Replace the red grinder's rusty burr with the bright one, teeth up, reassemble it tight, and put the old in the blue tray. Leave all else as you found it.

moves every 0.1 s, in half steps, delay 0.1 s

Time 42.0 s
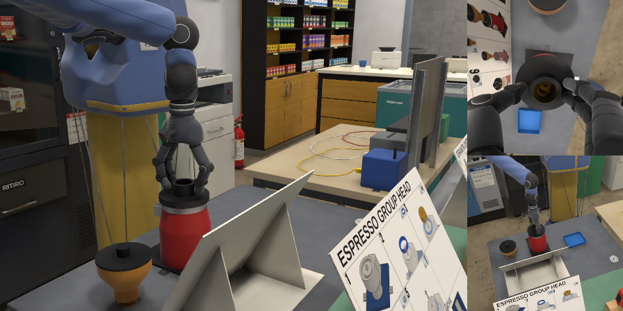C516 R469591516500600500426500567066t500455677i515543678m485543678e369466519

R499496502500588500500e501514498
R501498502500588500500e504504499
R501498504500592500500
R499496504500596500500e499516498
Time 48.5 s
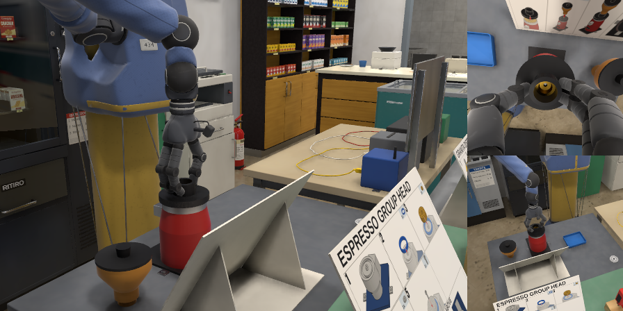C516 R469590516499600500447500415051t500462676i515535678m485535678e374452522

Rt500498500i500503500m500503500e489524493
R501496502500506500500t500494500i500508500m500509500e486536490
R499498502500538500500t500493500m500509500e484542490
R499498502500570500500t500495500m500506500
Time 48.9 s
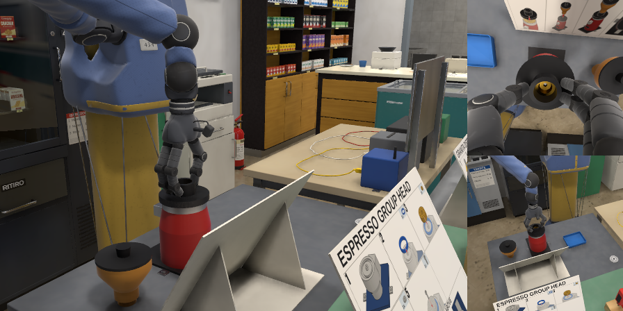C516 R469590516500600500437500422063t500456676i515541678m485542678e372457521

R499498502500586500500t500499500m500502500
R501496502498592501500
R501496504498596501500e497520495
R501498504500596500500
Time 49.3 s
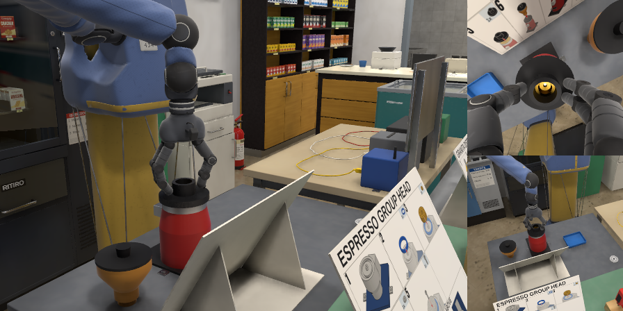C516 R469590516500600500404500471066t500455676i515543678m485544678e370462520

R499498502500596500500e491520495
R499498502500598500500
R501496502500598500500e495518497
R501496502499596502500e499508498
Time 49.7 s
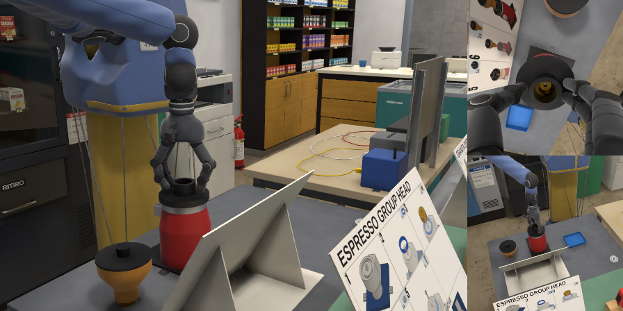C516 R469590516500600500414500551066t500455676i515543678m485544678e368466519

R499496504499592502500e504504499
R499498504499588502500
R499498504498588499500e499516498
R499498502498592499500
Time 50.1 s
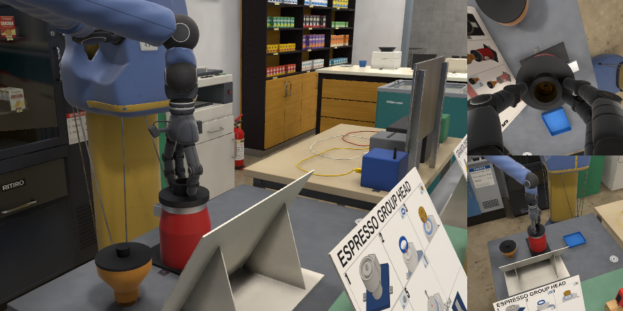C516 R469591516500600500459500591066t500455676i515543678m485544678e368467519

R499496502500596500500
R499496502500596500500e499518498
R501496504500594500500
R501496504499592502500
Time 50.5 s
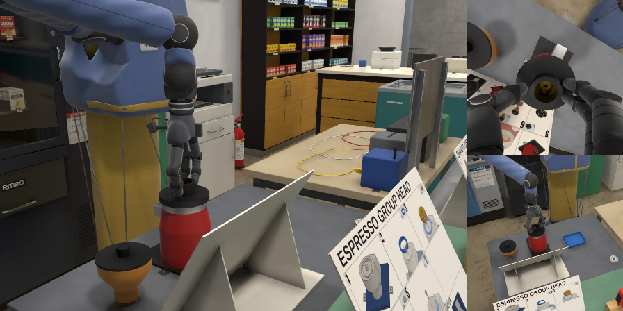C516 R469590516500600500529500596066t500455676i515543678m485544678e367470518

R499498502499592502500e497516497
R499498502500592500500
R499496504500594500500e494512498
R499496504500594500500
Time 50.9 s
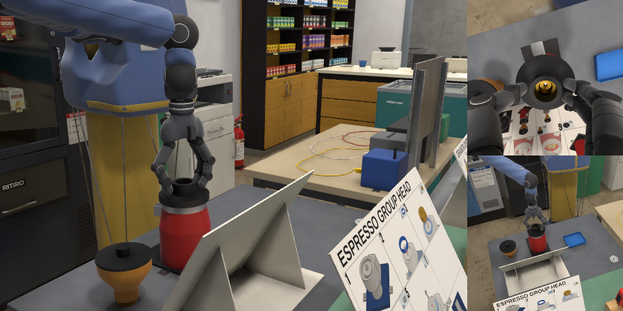C516 R469590516500600500589500546066t500455676i515543678m485544678e366474518

R501496504500592500500
R501498504500592500500e501518498
R499498504499594502500
R501496502499594502500
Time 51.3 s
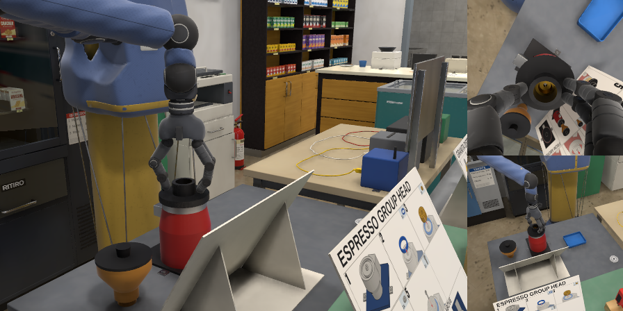C516 R469590516500600500597500477066t500455676i515543678m485544678e366477517

R499498502500594500500e496514499
R499498504498572499500
R499496504498534499500
R501496504
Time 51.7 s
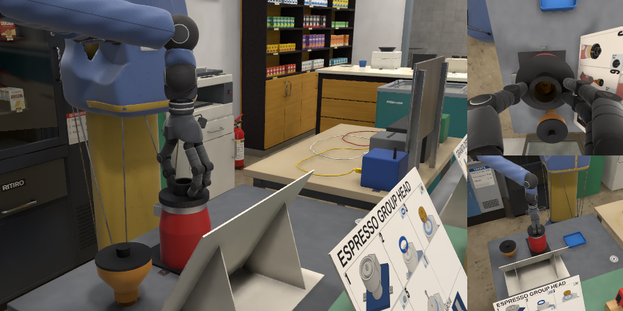C516 R469591516500600500574500433066t500455676i515543678m485544678e365478517

R501496502
hold
Rt500504500i500495500m500495500
Re504490501
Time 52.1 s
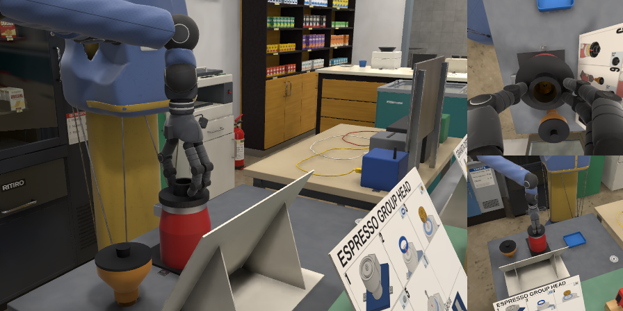C516 R469591516500600500574500433065t500456676i515543678m485543678e365478517

Rt500504500i500495500m500495500
R501494504t500504500i500495500m500495500
R499496504t500504500i500495500m500495500
Rt500504500i500495500m500495500
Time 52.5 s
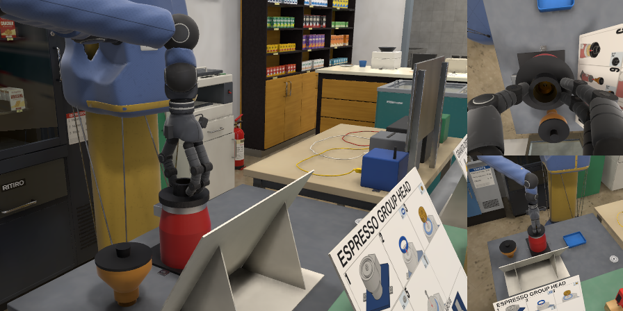C516 R469590516500600500574500433053t500460676i515536678m485537678e365476518

Rt500499500i500495500m500495500
Rt500499500i500500501m500500501
Rt500517496i500488497m500488497
Rt500535488i500475492m500476492
R499498502500478500500t500545481i500465487m500466487
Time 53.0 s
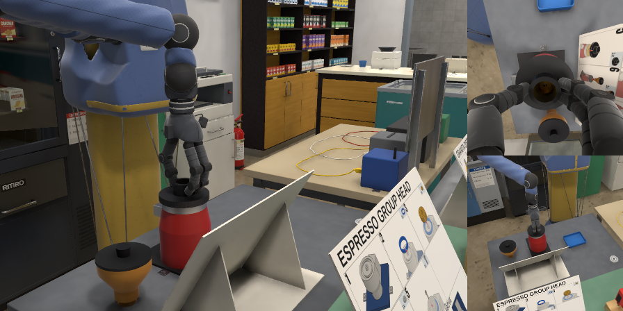C516 R469590516500600500574500433048t500463676i515533678m485533678e365476518

R499496502500442500500i500466487e504492501
R499496502500416500500t500544480i500465487m500465487
R499496502500406500500t500544481
R499496502500404500500e506488502
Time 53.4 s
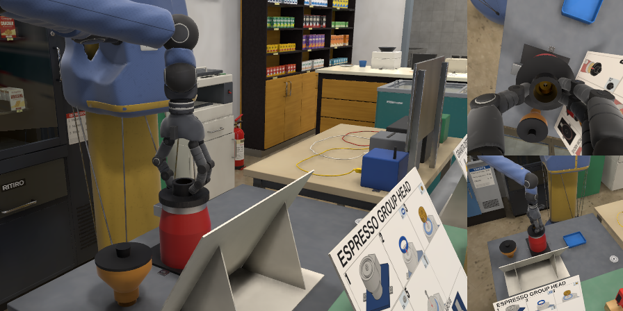C516 R469590516500600500596500473046t500464675i515533678m485533677e366475518

R499496502500406500500
R501496502500406500500
R501494502500406500500e506486502
R499494502500406500500
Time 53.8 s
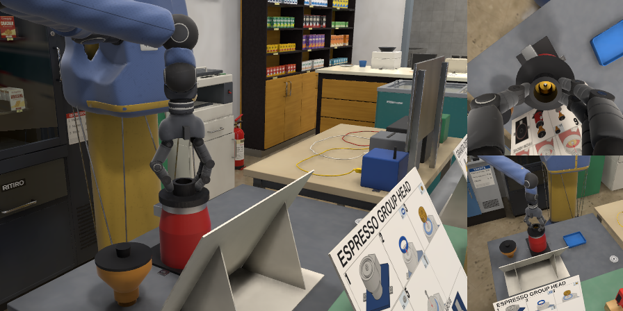C516 R469590516500600500586500551046t500464675i515533678m485533678e367471518

R499496502500408500500e508486502
R499494502500406500500
R499494502500404500500
R499494502500404500500e508486502
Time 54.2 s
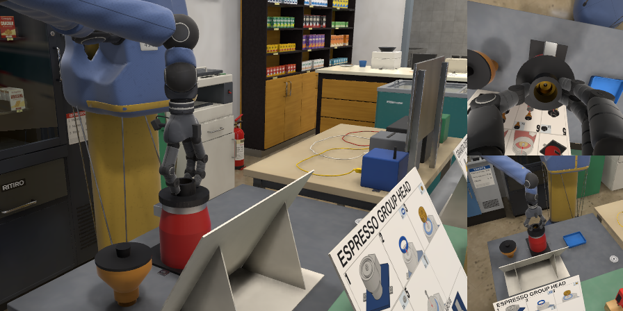C516 R469590516500600500540500592046t500464675i515533678m485533678e367469519

R499494502501402498500
R501494502501402498500e505484503
R499494502500402500500
R499494502500402500500
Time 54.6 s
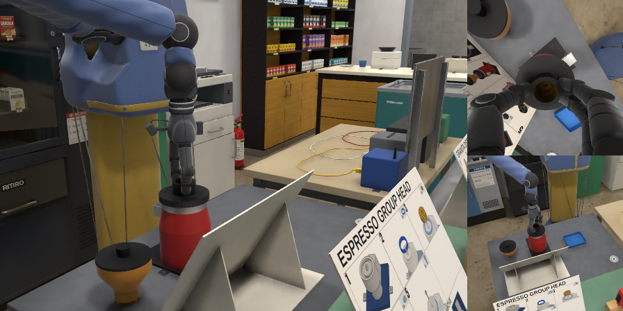C516 R469590516500600500468500595046t500464675i515533678m485533678e368465519

R499494502500404500500e505482503
R499494502500404500500
R499494502500402500500
R499494502500402500500e505482503
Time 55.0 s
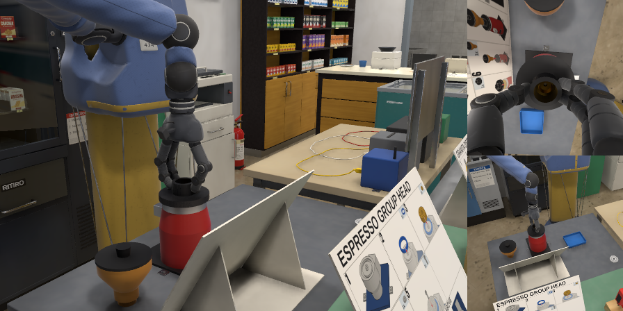C516 R469590516500600500408500540046t500464675i515533678m485533678e370460520

R499494502500404500500
R499494502500404500500
R499494502500402500500e509482505
R499494502500402500500
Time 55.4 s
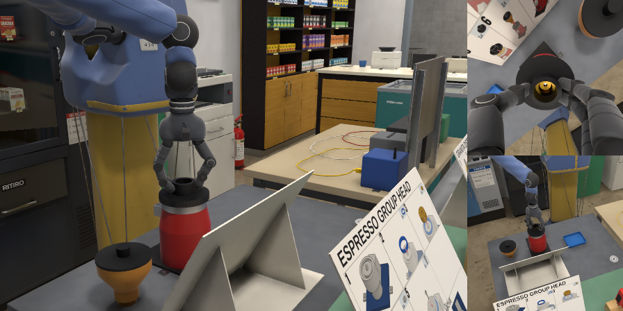C516 R469590516500600500403500477046t500464675i515533678m485533678e372457521

R499494502500404500500
R499494502500404500500e513482506
R499492502500432500500
R499486502500472500500e496504499
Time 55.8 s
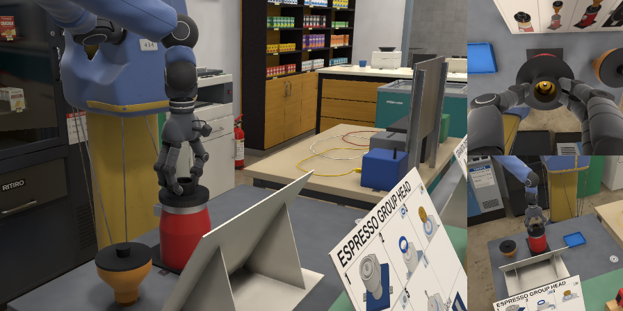C516 R469590516500600500442500419046t500464675i515533678m485533678e374452522

R499488502e491514495
hold
hold
R501488504e497510497
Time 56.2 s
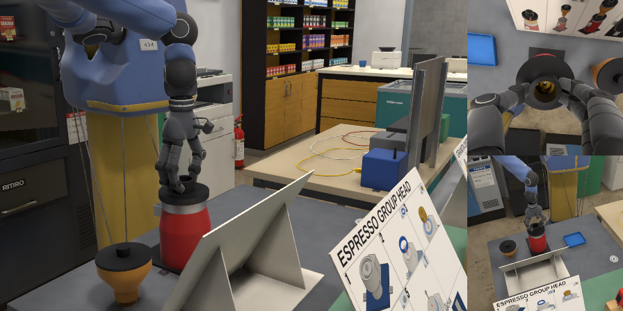C516 R469589516500600500447500415046t500464675i515533678m485533678e373453522

R501482504e491516495
R499472502e485516496
R503460503500504500500e490506499
R528452512500520500500
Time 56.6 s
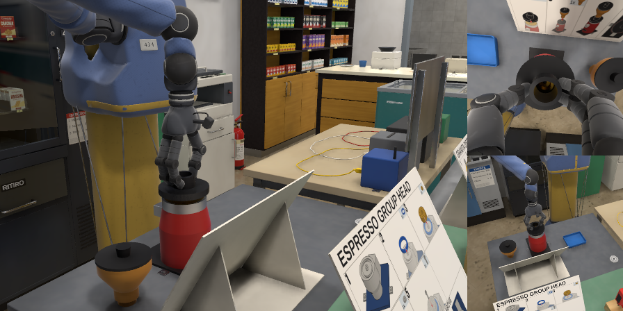C516 R469583516500600500445500416046t500464675i515533678m485533678e370454522

R561454521500538500500
R592478527499544502500
R611504532499544502500
R617518534500544500500e617516505
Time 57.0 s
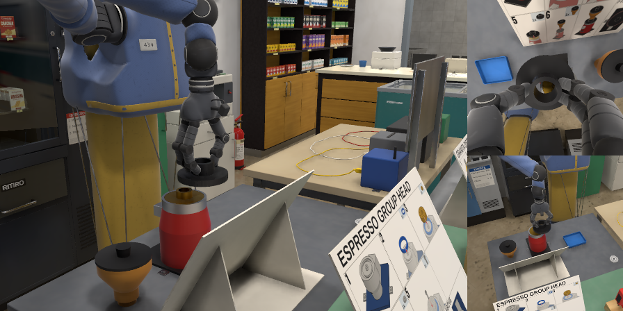C516 R484578520500600500425500433046t500464675i515533678m485533678e380453522

R615518533500542500500
R615516533498542499500
R615516535499542498500
R615518533499542498500
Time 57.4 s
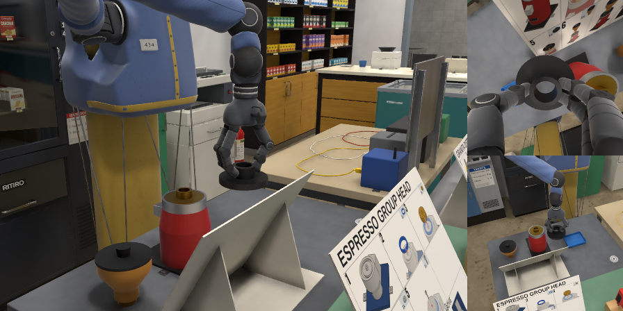C516 R513584528499600501406499465046t500464675i515533678m485533678e412459525

R615522533498542499500
R611532532498542499500e608546529
R602546530499544498500e599550531
R581572524499544498500
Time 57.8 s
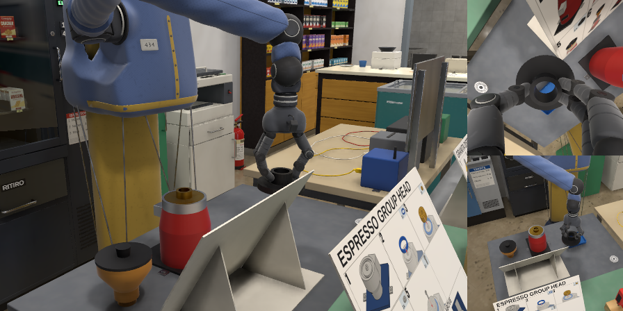C516 R535590534499600501400499493046t500464675i515533678m485533678e431465530

R557596518497542497500
R544610514497542497500
R540610513498542499500
R532602511498538499500
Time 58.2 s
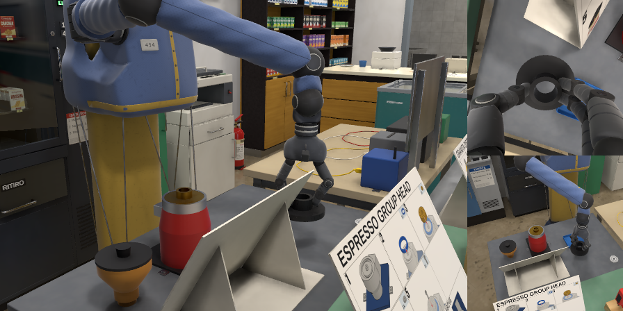C516 R549615538499600501404498529046t500464675i515533678m485533678e450486537

R525590509499534498500
R511566505499524498500
R499542502497514497500
R496526499
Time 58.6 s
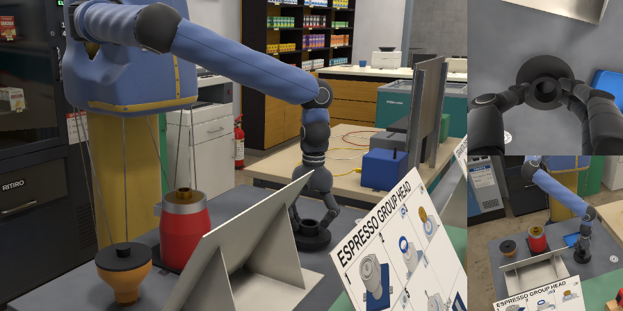C516 R553631539500600501412499547046t500464675i515533678m485533678e454499539

R498520499
R500508500500500500500
hold
hold
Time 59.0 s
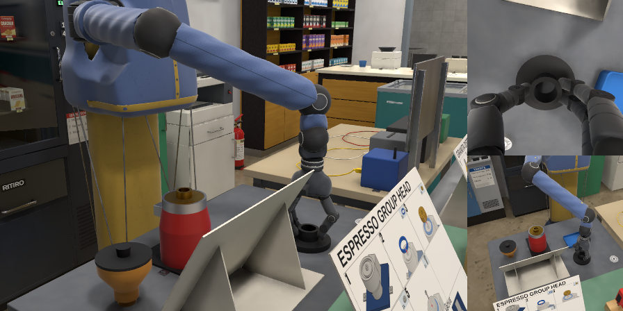C516 R552633538500600500412500547046t500464675i515533678m485533678e454501539

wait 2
R499502502t500523493i500481495m500481495
R499498502500498500500t500501500i500499500m500499500
Rt500499500i500501500m500501500
R498496501500500500500t500498500i500502500m500502500
Rt500497500i500503500m500503500
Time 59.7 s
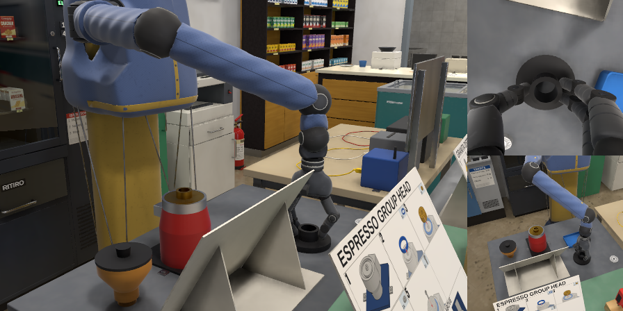C516 R553632538500600501412500547051t500462676i515536678m485536678e454500539

Rt500493500i500508500m500508500
R499494502t500492501
R499492502t500495501
Rt500499501
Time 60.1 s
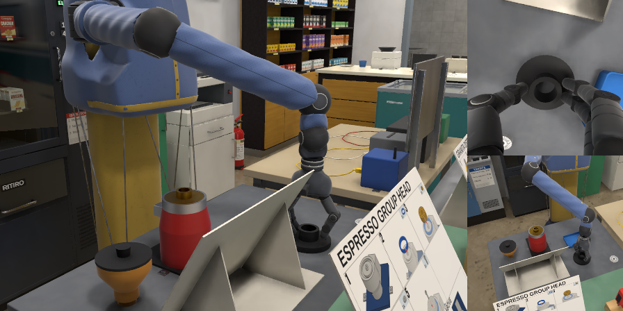C516 R552632538500600501412500547066t500454676i515543678m485543678e453500539

hold
hold
R499476502t500505500i500495500m500495500
R498450501498504499500i500496500m500496500e499472496
R490418499498520499500t500520496i500485498m500485498
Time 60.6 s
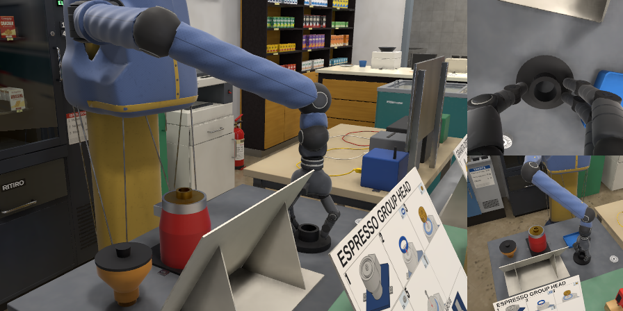C516 R552629538500600500412500547062t500457677i515541678m485541678e452496538

R480400499499538502500t500505499i500496499m500496499
R469386494501548502500t500497500i500501500m500501500e462442479
R461384491502550501500e461420483
R457380490502552501500t500495501e457422484
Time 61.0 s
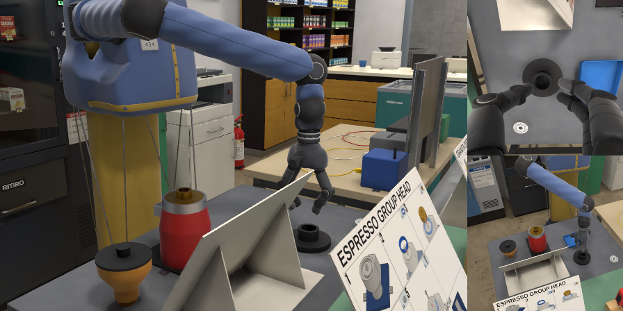C516 R547607537500600500429501570051t500463676i515536677m485536677e443482533

R453382491501552502500e449440482
R436398485501556502500e445420487
R417420478501560502500e431412487
R397450474501558502500e409452475
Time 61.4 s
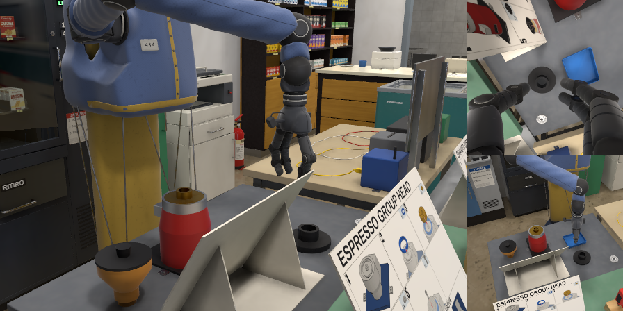C516 R535584533501600499463501593056t500460676i515538678m485538678e428464529

R383480472501554502500e395488467
R378496469501552502500e395482474
R380500470501552502500e394486478
R381498472501552502500e390508477
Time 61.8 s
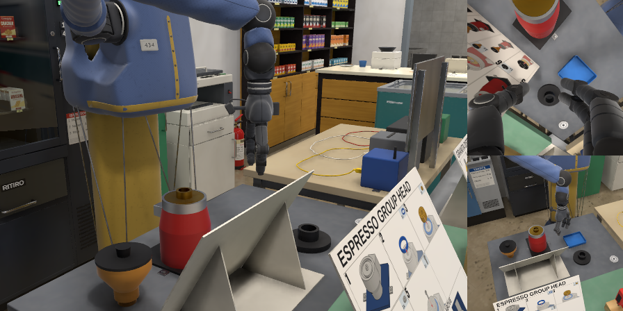C516 R513580527501600500498500600056t500460676i515538678m485538678e409460524

R379498471501550502500e383518479
R379500471499550502500e382518485
R383504472499552502500e387522490
R399524477501554502500e405530493
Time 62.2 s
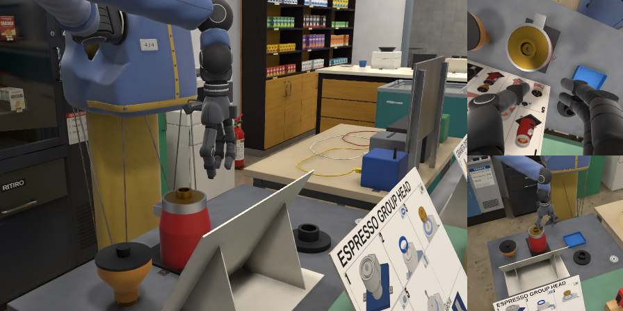C516 R483581520501600500541500591056t500460676i515538678m485538678e377463520

R422542481501552502500
R457546490499538502500
R484540500499522502500
R497528503
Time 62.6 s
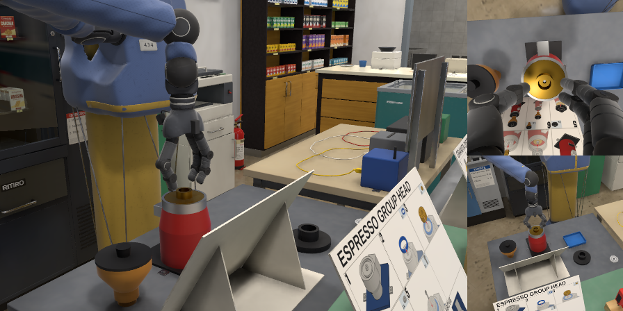C516 R469589516500600500567500574056t500460676i515538678m485538678e368468519

R499520504
R499508504
hold
hold
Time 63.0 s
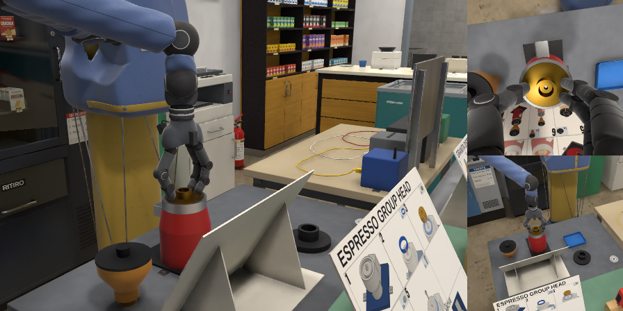C516 R469594516499600500570500571056t500460676i515538678m485538678e368471518

R501496502
hold
hold
hold
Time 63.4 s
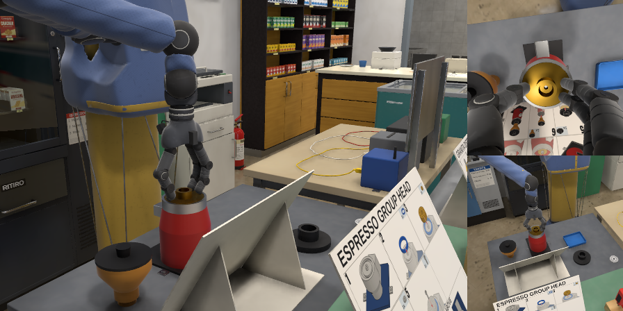C516 R469594516499600500570500571056t500460676i515538678m485538678e368471518

Rt500505500i500496500m500496500
hold
Rt500505500i500496500
Rt500505500i500496500m500496500
Rt500505500i500496500m500496500
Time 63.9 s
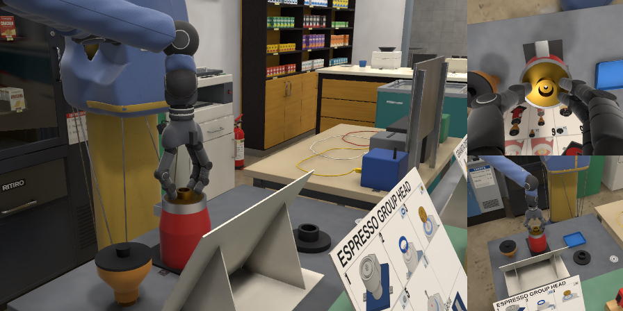C516 R469594516499600500570500571048t500464676i515534678m485535678e368471518

Rt500505500i500496500m500496500
Rt500505500i500496500m500496500
Rt500505500i500496500m500496500
Rt500499500i500496500m500496500
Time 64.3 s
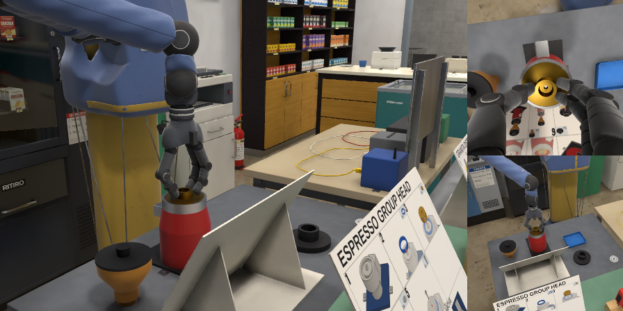C516 R469594516499600500570500571036t500471677i515529678m485529677e368471518

Rt500499500i500496501m500496501
Ri500501501m500496501
Rt500508498i500495499m500496499
Rt500525491i500482494m500483494
Rt500539481i500470488m500472488
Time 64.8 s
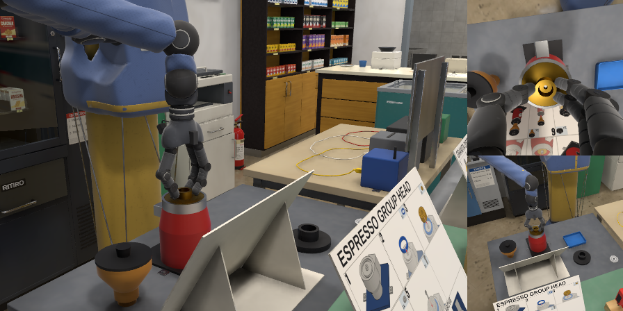C516 R469594516499600500570500571031t500473676i515526678m485525678e368471518

Rt500540479i500469486m500469486
R501496504t500536482i500471488m500471488
R501490504t500530487i500475491m500476491
R501484504
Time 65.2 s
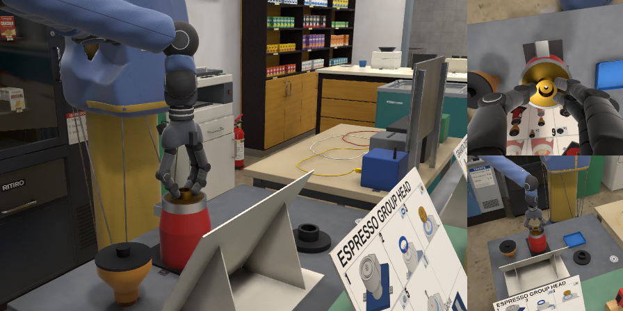C516 R469594516500600500570500571029t500474676i515525678m485525677e368471518

R501472504t500534484i500472489m500472489
R502460507t500538481i500469487m500469487
R508446523t500542478i500465485m500466485e499476504
R516444548e507472504
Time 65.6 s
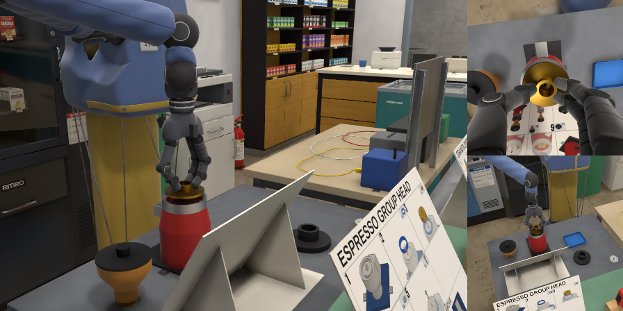C516 R470587518500600500570500571028t500474676i515526678m485525677e367468519

R529466578e527482501
R539494602e546496498
R542514611e561510496
R541520610e565514497
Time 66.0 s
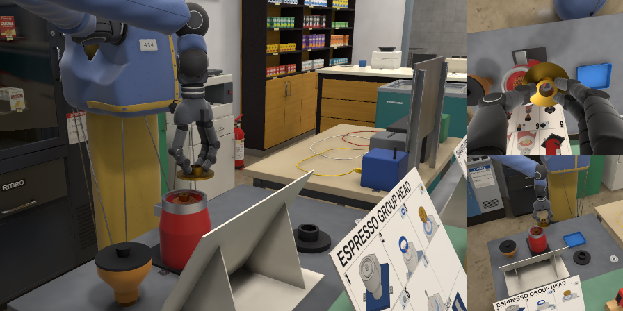C516 R476584535500600500570501571028t500474676i515526678m485525677e373465519

R537528607e568514500
R535536607e572522501
R536544605e578528502
R536548603e581532505
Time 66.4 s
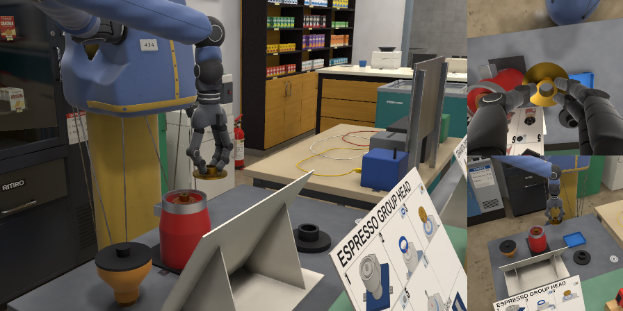C516 R484592557499600499570501571028t500474676i515526678m485525677e390468519

R535550601e583540508
R535550599e582542510
R535550601e587544515
R534550603e588546520
